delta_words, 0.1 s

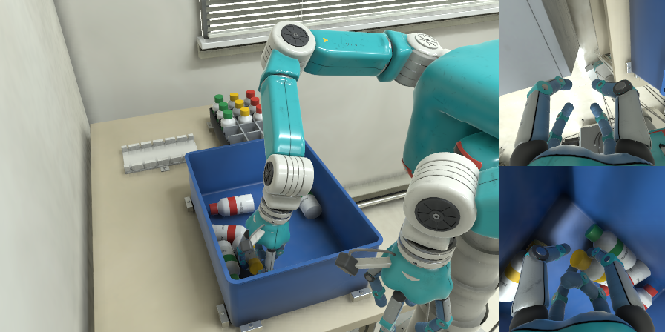R 7 630 520, -25 97 -6, -24 0 97, 1, tips 0 -31 123, 19 0 128, 0 -17 79, -18 0 127. L 203 493 319, 2 100 0, -72 1 69, 43, tips 0 28 123, 28 0 123, 0 -28 123, -28 0 123. Base. Camera 693, -1 60 80, 100 1 0

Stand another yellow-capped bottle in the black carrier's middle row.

R left 1 up 20 away 4 tipaway 1 tipright 6 open 1i492500497m500500500r507500498 L right 0 close 1t500500500i500500500m500500500r500500500 B500500500
